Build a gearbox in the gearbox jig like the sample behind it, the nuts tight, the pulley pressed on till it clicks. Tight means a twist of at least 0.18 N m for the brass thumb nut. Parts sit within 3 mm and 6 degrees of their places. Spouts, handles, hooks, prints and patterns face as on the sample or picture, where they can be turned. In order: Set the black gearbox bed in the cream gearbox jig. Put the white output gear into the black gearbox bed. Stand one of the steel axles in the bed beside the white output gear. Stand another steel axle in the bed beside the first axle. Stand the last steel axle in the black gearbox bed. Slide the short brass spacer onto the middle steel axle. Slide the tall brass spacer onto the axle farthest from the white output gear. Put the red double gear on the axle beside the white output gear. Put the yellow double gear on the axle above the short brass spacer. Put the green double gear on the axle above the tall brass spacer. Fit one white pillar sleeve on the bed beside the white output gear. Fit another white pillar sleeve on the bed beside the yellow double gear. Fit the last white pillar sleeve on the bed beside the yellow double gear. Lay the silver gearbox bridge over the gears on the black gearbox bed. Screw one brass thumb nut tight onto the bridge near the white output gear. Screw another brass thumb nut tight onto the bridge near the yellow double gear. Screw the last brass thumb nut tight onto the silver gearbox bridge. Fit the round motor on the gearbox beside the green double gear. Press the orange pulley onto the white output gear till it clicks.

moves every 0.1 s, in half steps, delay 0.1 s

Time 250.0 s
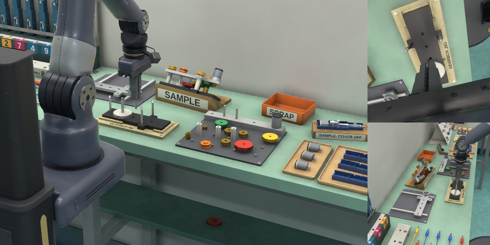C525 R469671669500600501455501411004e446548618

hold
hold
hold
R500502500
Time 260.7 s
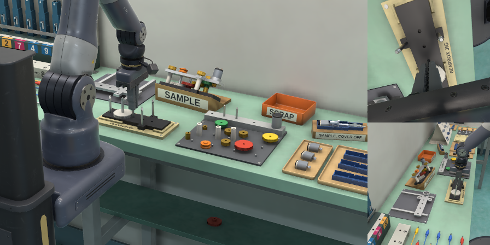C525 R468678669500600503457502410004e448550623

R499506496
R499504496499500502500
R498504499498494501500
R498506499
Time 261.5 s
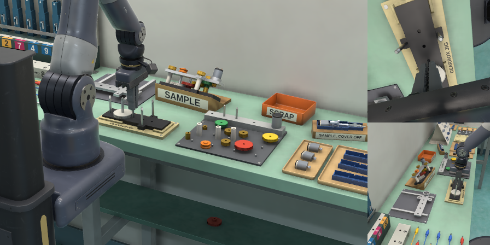C525 R467678669500600502455502411004e448550623

R501504498500494500500
R501506498500494500500
hold
R503504497500504500500
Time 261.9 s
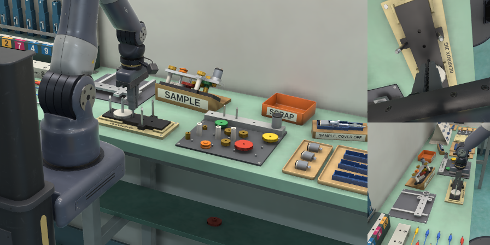C525 R467678669499600502457502410004e448550624

R503504495500508500500
R501504496500504500500
R501506496498496499500
R501506496498492499500
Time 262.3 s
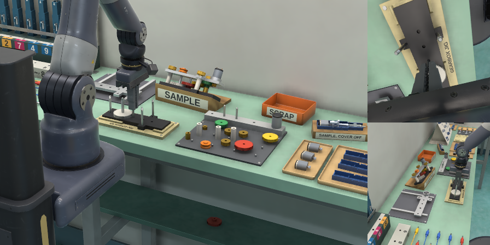C525 R468678669499600503454502411004e448550623

R499504496
R498504494498504501500
R499504496498508501500
R497506497
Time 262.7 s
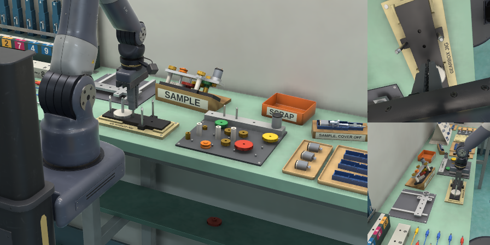C525 R468678669500600502456502410004e448550623

R497506497498496501500
R498506499498492501500
hold
R499504498501502502500
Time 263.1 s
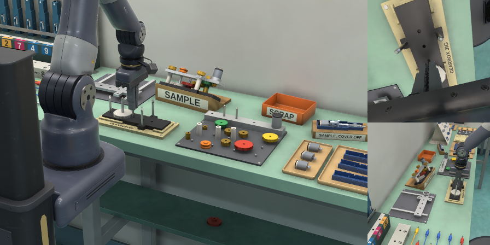C525 R467678669500600502457502410004e448550624

R500504500501506502500
hold
R502504499500500500500
R504506499500494500500
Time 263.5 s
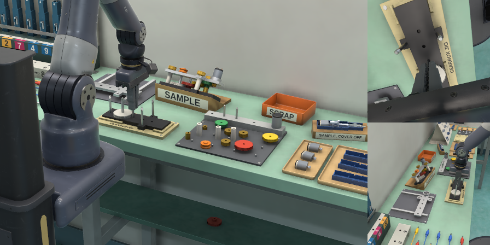C525 R467678669500600501455501411004e448550624

R504504499500494500500
R503504497500500500500
R503504495500506500500
R505504495499506498500
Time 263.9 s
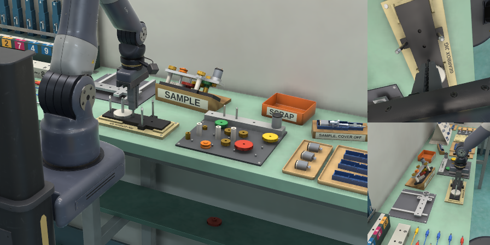C525 R468678669499600502457501410004e448550624

R503504495499502498500
R502506493498496499500
R502506491498492499500
R500504492498496499500
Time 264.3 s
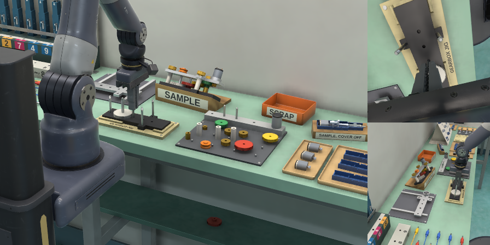C525 R468678669499600502455502411004e448550624

R500504494498504499500
R498506492498508501500
R496506493498504501500
R496506493496496501500
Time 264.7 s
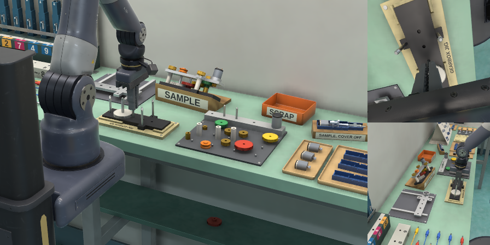C525 R468678669500600503455503411004e448550623

R496506495496492501500
R495506495
R493506498498502501500
R495506497499508502500
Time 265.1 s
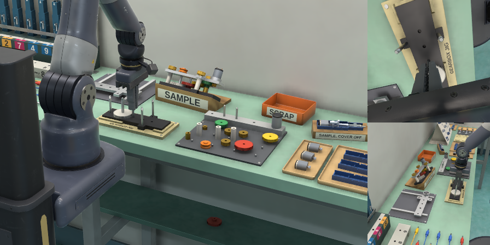C525 R467678669500600503457503410004e448550623

R498504499
R498506499499498502500
R500506500499492502500
hold
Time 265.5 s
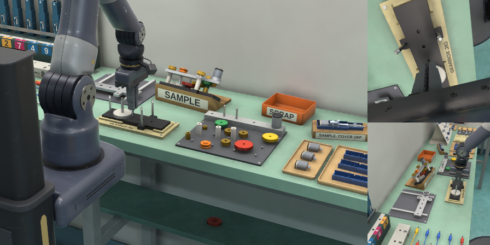C525 R467678669500600502455502411004e448550624

R501504502501502502500
R502504501500506500500
R504504501500506500500
R506504500500500500500
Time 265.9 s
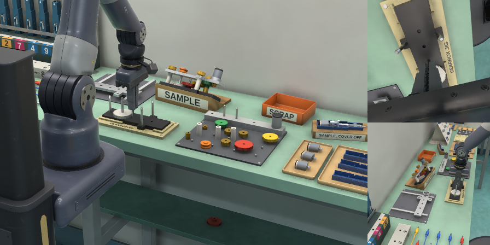C525 R467678670499600501455501411004e448551624

R506504498500494500500
R503504497502494499500
R503506495501498498500
R503504495499506498500
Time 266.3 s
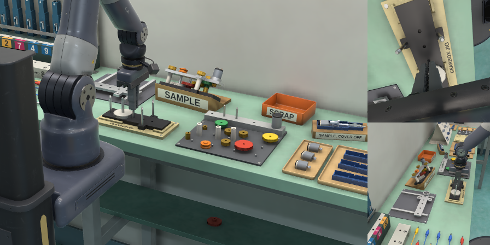C525 R468678670499600502457501410004e448551624

R500504494498508499500
R500504494498502499500
R500506494498496499500
R500506494498492501500
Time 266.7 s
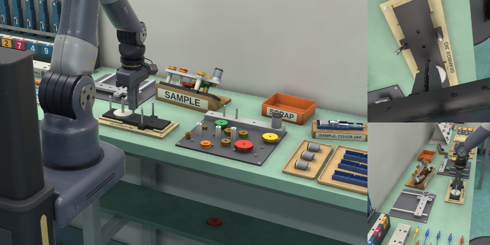C525 R468678669499600502454502411004e448550624

R500504494498496501500
R500504494498504501500
R501506496498508501500
R499506496498504499500
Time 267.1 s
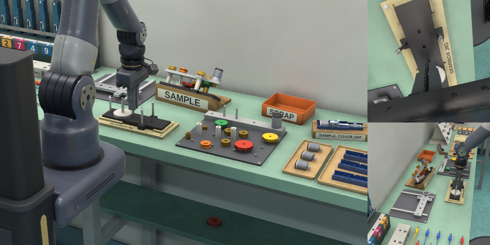C525 R468678669499600502456502410004e448550624

R499504496498496499500
R501504496498492501500
R501506496
R499506496498502501500
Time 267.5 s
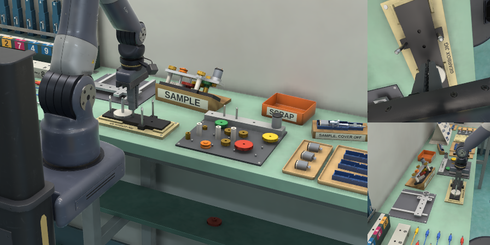C525 R468678669500600502457502410004e448550624

R499504496498506501500
R499504498500506500500
R501506496500500500500
R501506496498494501500
